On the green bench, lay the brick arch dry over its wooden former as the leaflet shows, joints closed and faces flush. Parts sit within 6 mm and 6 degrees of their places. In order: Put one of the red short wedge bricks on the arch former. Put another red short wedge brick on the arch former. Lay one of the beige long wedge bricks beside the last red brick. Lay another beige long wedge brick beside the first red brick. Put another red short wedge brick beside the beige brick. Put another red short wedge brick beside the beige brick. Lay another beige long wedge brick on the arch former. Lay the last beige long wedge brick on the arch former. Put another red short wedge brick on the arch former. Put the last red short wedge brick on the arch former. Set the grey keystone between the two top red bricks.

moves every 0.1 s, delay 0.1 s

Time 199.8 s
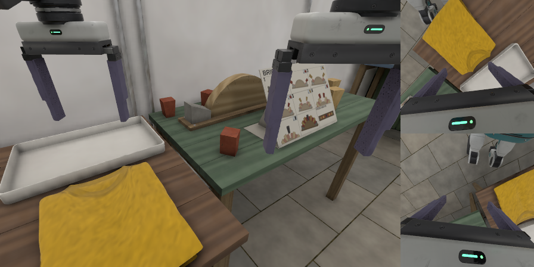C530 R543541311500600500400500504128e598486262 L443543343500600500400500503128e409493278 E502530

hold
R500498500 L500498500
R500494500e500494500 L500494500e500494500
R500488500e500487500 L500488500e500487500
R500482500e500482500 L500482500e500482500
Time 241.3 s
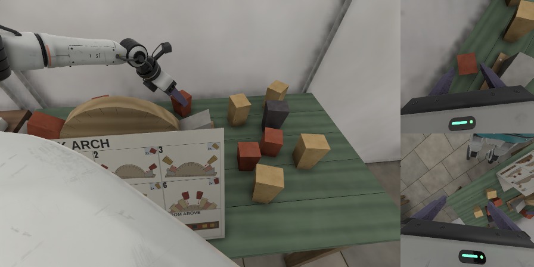C549 R581534278500600500418500557128e601480207 L480624404536587535570500428080e409538329 E535549

L509522510e519506510
L507516507500500499460
L504508504500500500460
L501504501500500500460
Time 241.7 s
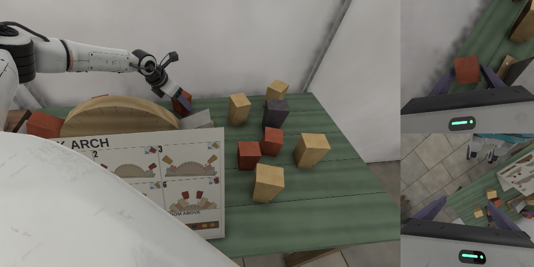C549 R582534278500600500418500558128e600479207 L483631408536587535570500428080e415540332 E535549

L500502500
L500501500
L500500501500500500460
L500499501500500500490
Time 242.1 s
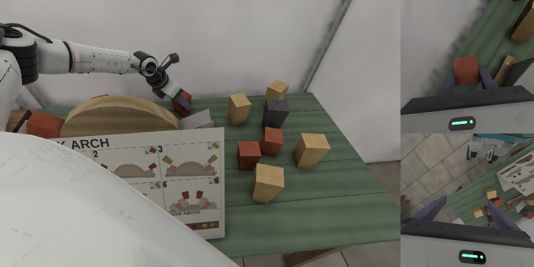C549 R581534278500600500418500557128e600480207 L483632408536587535570500428057e415540333 E535549

L500493500500500500490
L501485499499501501490
L505470496497503503500
L507458491495505506500
L509454487493507509500
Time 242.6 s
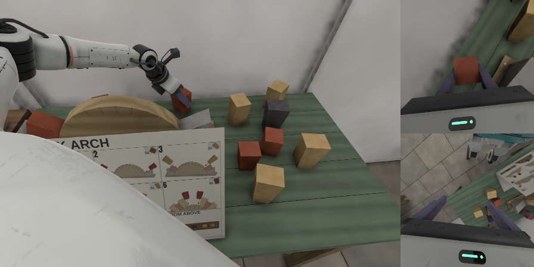C549 R581534278500600500418500557128e601479207 L484623406534589530567500426057e415536332 E535549

L512457483491509510500
L513463482491510511500
L513468481492510512500
L514473480492510512500
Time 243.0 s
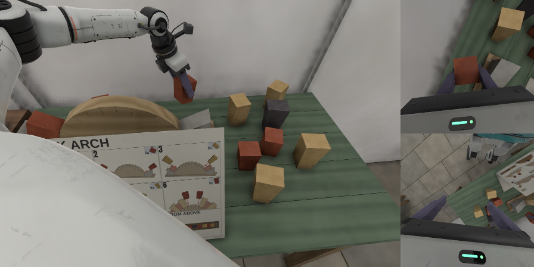C549 R581534278500600500418500558128e600479207 L489607399522596515557500418057e424529336 E535549

L515478480492510513500
L515483480493510513500
L514487480494510513500e537487505
L513491480494510514500
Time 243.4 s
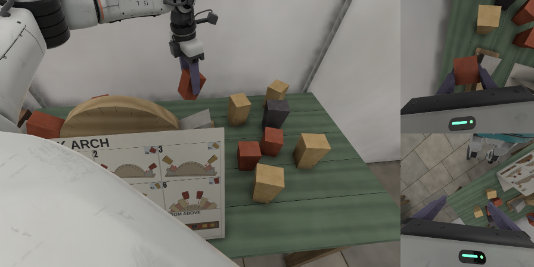C549 R581534278500600500418500557128e600479207 L495599390504600502544500410057e439524338 E535549

L512492482494510514500
L510496482495510514500
L507500482496509514500
L501507482496509514500
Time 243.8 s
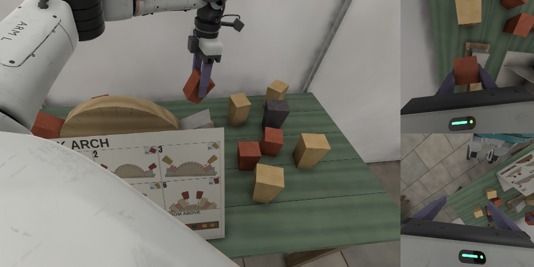C549 R581534278500600500418500557128e600479207 L499597382482598495530500405057e455523338 E535549

L495513482496510514500
L490519482497510514500
L487523483497509514500
L487521486498507512500
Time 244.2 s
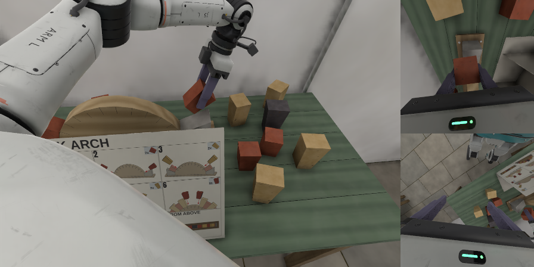C549 R581534278500600500418500557128e600479207 L497604374461592494515500401057e463527338 E535549

L488517489499506509500
L493509494
hold
L500498500
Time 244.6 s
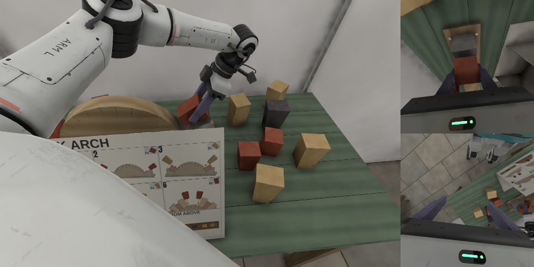C549 R581534278500600500418500557128e601479207 L493611371451587496508500400057e464529338 E535549

L500498500500500501500
hold
hold
L497505499
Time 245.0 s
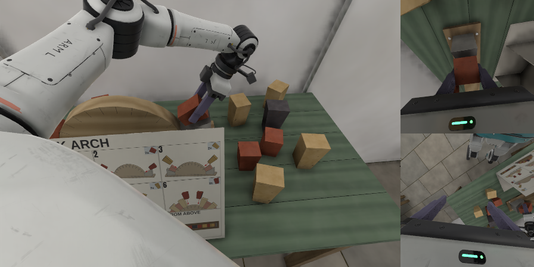C549 R581534278500600500418500557128e600480207 L493611371450587496509500400057e465529338 E535549

L494511498
L492514499
L492512499500499500500
L494508499
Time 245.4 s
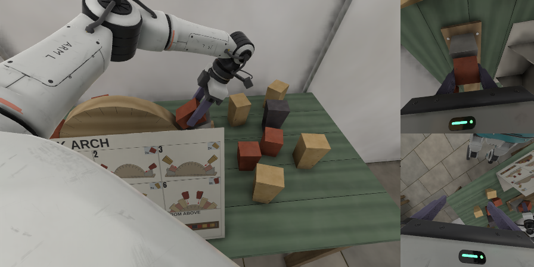C549 R581534278500600500418500557128e601480207 L490616371450587496509500400057e462532338 E535549

L497503499
L498502500
L498503500500500500523
L499502500
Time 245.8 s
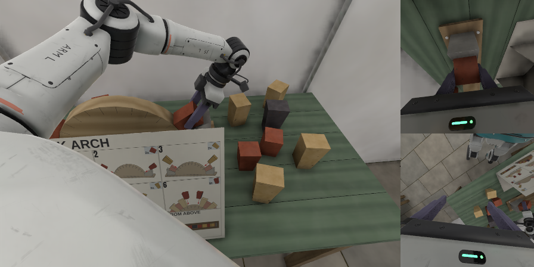C549 R581534278500600500418500557128e601480207 L489618371450587495509500400057e461532339 E535549

L500501500
hold
L500500500
hold
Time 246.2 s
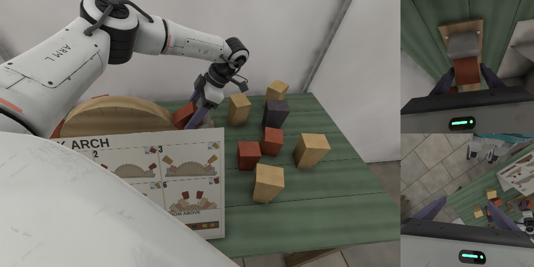C549 R581534278500600500418500558128e601480207 L488618370450587495509500400080e461532338 E535549

L500499500
L502496500
L506491500
L515481500500500499500
L523472500500501497500
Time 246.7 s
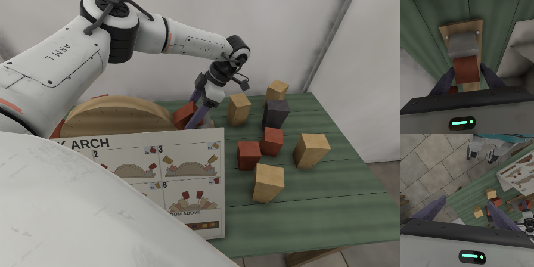C549 R581534278500600500418500558128e601480207 L490615370450587495509500400080e463531338 E535549

L533468499500501494500
L541468497501501491500
L549474493501502487500
L552480490501503484500
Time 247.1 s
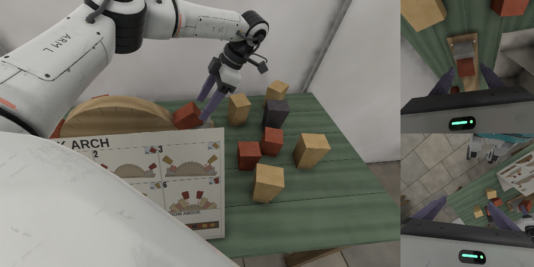C549 R581534278500600500418500557128e600480207 L506602370460592497507500400080e468525336 E535549

L553484487500503483500
L554487484500503482500
L555491481500503481500e502492498
L555494480500503481500e502497499
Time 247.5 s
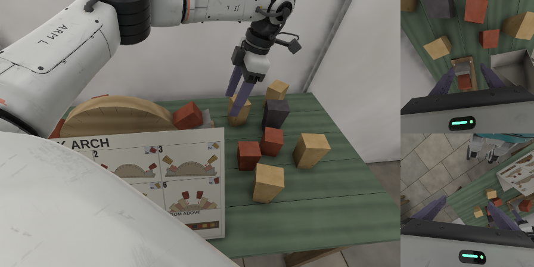C549 R581534278500600500418500557128e600480207 L529595363485599499503499400080e470521335 E535549

L554496479500503482500e503502499
L553499478500504482500e503503499
L553503478500503483500e506505498
L553507478500503484500e512512498
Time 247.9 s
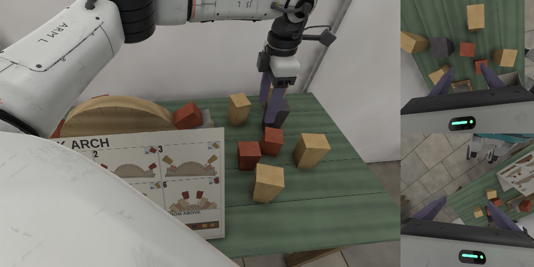C549 R582533278500600500418500558128e600479207 L553594354512599499497499400080e473522334 E535549

L551514479500502486500e517514496
L548518482500502488500e520518494
L539519487500501491500e519516493
L528516491500501494500e515512493
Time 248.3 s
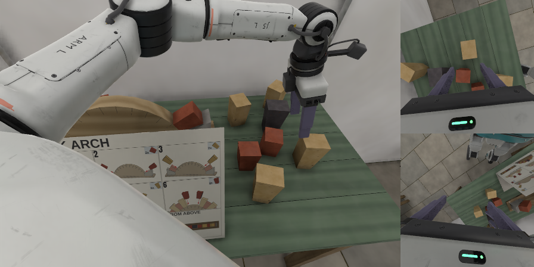C549 R581534278500600500418500557128e600480207 L575600345530595498494500400080e482529332 E535549

Re500500500 L515509495e508508496
hold
hold
hold
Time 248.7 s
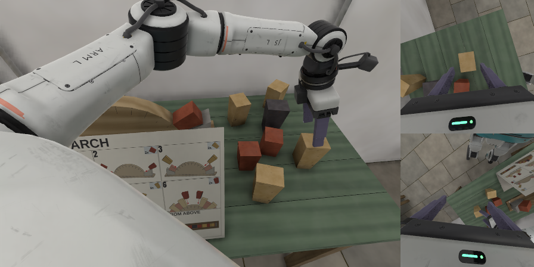C549 R581534278500600500418500557128e601480207 L580603343534594498493500400080e484531331 E535549

L503511500
L507521500
L510529499500500499500
L511530500
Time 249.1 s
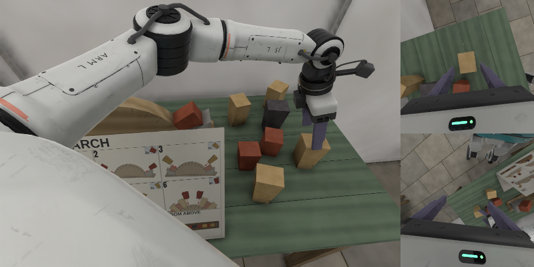C549 R581534278500600500418500558128e600480207 L582609343534594498493500400080e487536329 E535549

L511531500
L511530500
L509525499
L507518500500500500460
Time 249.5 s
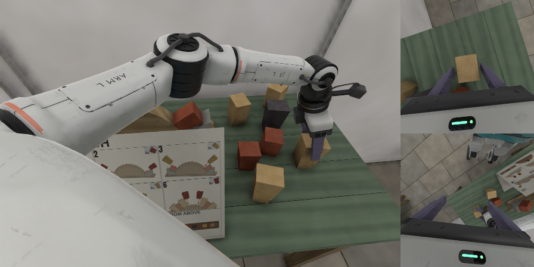C549 R581534278500600500418500558128e600480207 L587623343534594497493500400080e494544324 E535549

L504511500500500500460
L502505500501500500460
L501502500501500500460
L500501501500499500460
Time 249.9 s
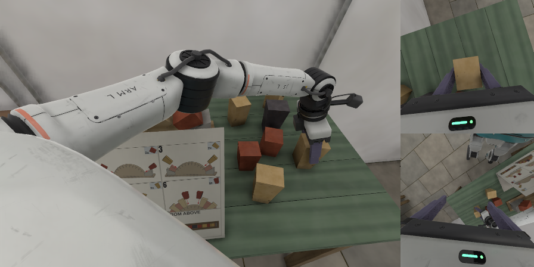C549 R581534278500600500418500557128e601480207 L589627343534594498493500400057e496546322 E535549

L500500501500499500490
L500499501500500500490
L499494501500500500490
L498487502
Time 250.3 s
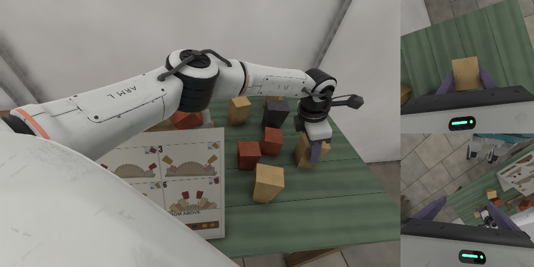C549 R581534278500600500418500557128e600480207 L588627343534594498493500400057e495546322 E535549

L494471503500500501500
L487459504500500503500
L478452508500499504500
L471453510500499506500
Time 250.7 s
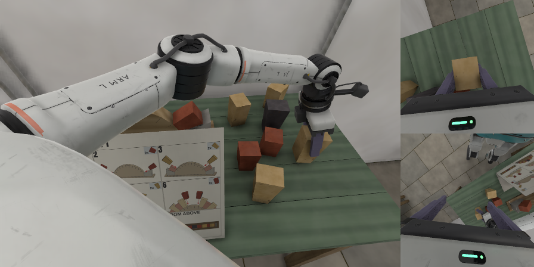C549 R581534278500600500418500558128e600479207 L584615344531595498494500400057e490537327 E535549

L465457512500498508500
L462461512500498510500
L457465513501498511500
L454469514501498512500
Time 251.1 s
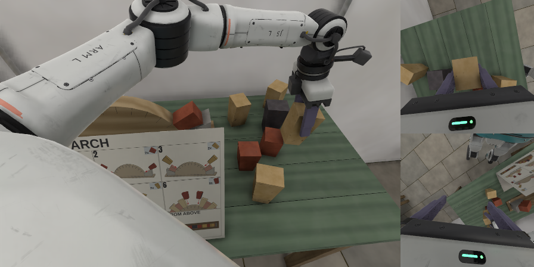C549 R581534278500600500418500557128e600480207 L569598349519598499497500400057e482525331 E535549

L451474516500498514500
L450477517500497515500
L449480517500497515500
L447483517500497515500
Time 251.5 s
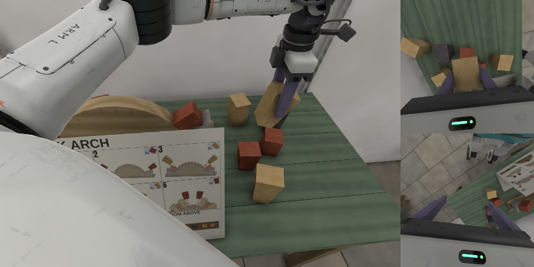C549 R581534278500600500418500558128e600480207 L548588356498600500500500400057e477519332 E535549

L445487517499497515500
L445489516499497515500e487490502
L445494515500497515500
L445497513500498514500
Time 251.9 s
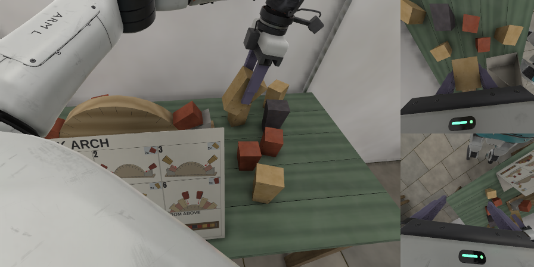C549 R581534278500600500418500558128e600479207 L524584364477597499505500400057e470516334 E535549

L446504511499498513500
L447509511499498512500
L450515508499498510500
L454518506499498508500
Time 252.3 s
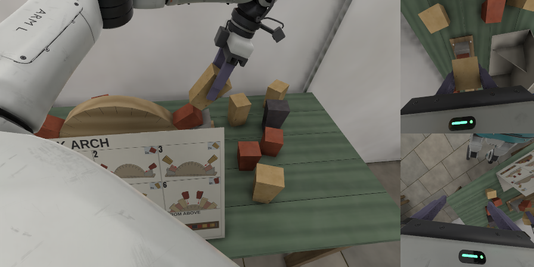C549 R581534278500600500418500557128e600479207 L501587369460591497508500400057e460517337 E535549

L465518503499499505500
L477515502500500503500
L489508500500500502500
hold
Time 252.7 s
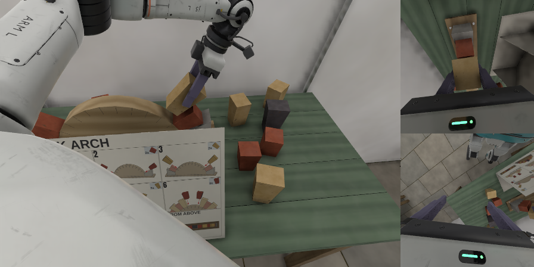C549 R581534278500600500418500558128e601479207 L487596370454589496509500400057e453521338 E535549

hold
hold
hold
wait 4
L499504499500500501500
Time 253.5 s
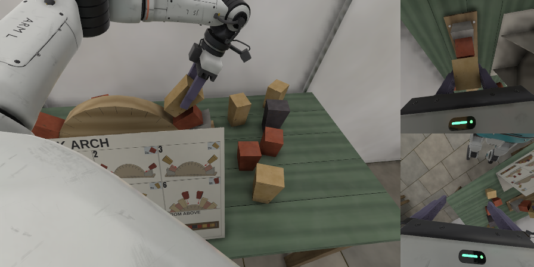C549 R581534278500600500418500557128e600479207 L487596370454589496509500400057e453521338 E535549

L497511499500500502500
L496514499
L496511499500500501500
L496507499500500501500
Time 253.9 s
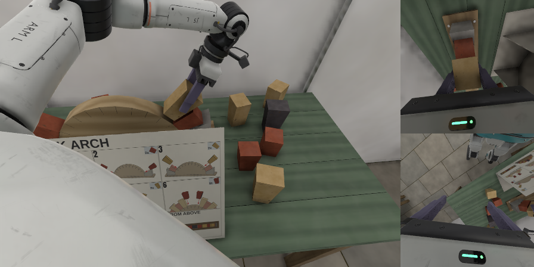C549 R581534278500600500418500557128e600479207 L486601370452588496509500400057e453523339 E535549

L497503499
L498501499
L498502500500500500523
L500501500
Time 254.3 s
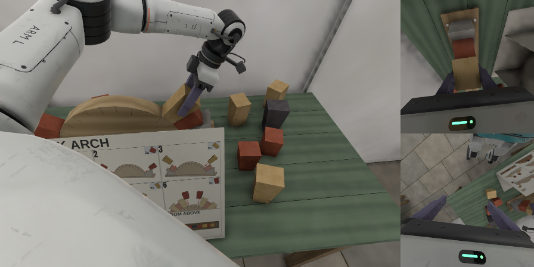C549 R581534278500600500418500557128e601479207 L484603370452588496509500400057e452524339 E535549

L500499500
hold
hold
hold
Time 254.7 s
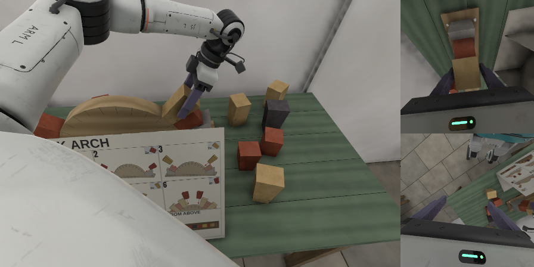C549 R581534278500600500418500557128e600480207 L484603370452588496509500400080e453524339 E535549

L500499500
L502497500
L505492500
L511482500
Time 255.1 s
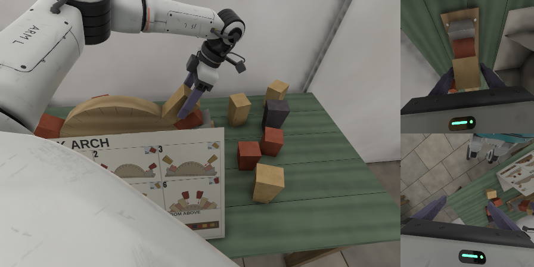C549 R581534278500600500418500558128e601479207 L485602370452588495509500400080e454523339 E535549

L518472500
L526465499500501499500
L532462497500502498500
L537465492500503496500
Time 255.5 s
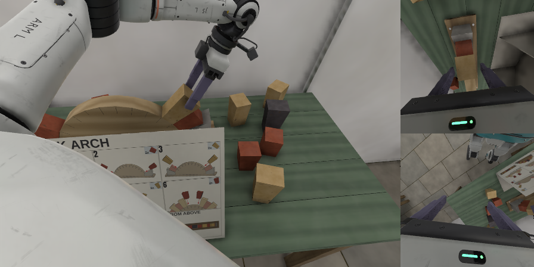C549 R581534278500600500418500557128e600479207 L494590370453588496508500400080e462518337 E535549

L541471485500505495500e525480490
L542478478500505494500e521477488
L541484470499504494500
L538492464499504494500
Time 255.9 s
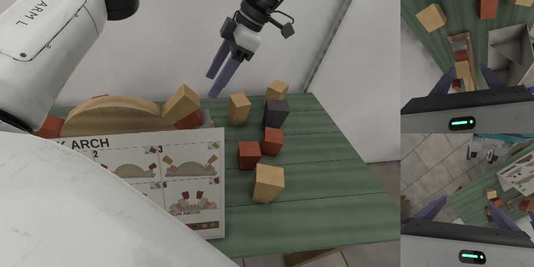C549 R581534278500600500418500557128e600480207 L512578362460592499501499400080e471510333 E535549

L536498461499505494500
L533504459498505494500
L532510458499506494500
L530516458500506494500
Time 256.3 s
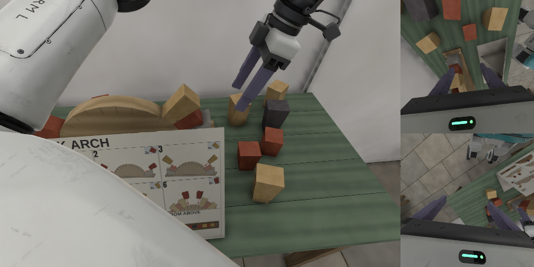C549 R581534278500600500418500557128e600479207 L527578345468595500494498400080e476509330 E535549

L529519459500506494500
L527524462500506494500e515505495
L526530464500506495500e516507494
L524534466500505495500e517515496
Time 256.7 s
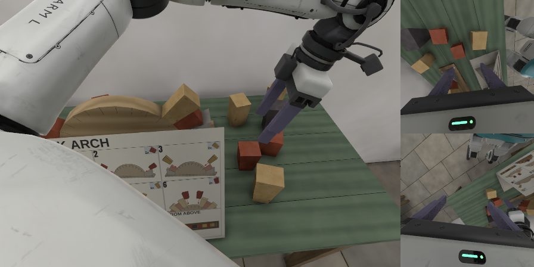C549 R582533278500600500418500558128e600479207 L539587327476597504484500401080e482512328 E535549

L522535469499504495500e515522498
L517532476499503496500
L512525483499502497500
L506513491
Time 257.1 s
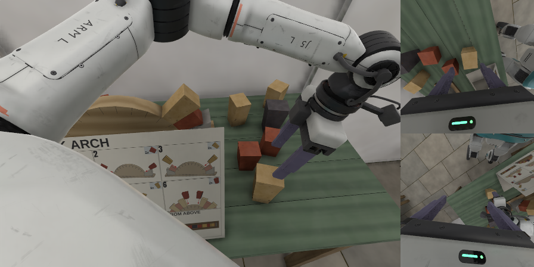C549 R581534278500600500418500557128e600479207 L548601315482598504478500402080e489520327 E535549

L502504498
hold
hold
hold
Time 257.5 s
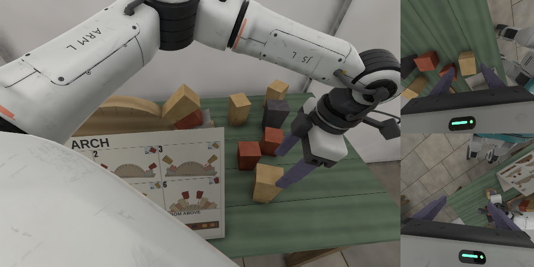C549 R581533278500600500418500557128e600479207 L549604314483598504478500402080e489520327 E535549

hold
L498510500
L496520501
L494528501
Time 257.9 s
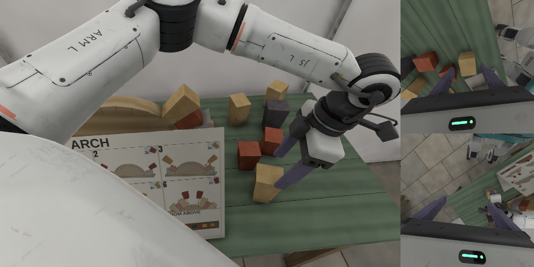C549 R581533278500600500418500557128e600479207 L548608314483598504478500402080e489522327 E535549

L494530502
L494531502
L494530501
L496525501
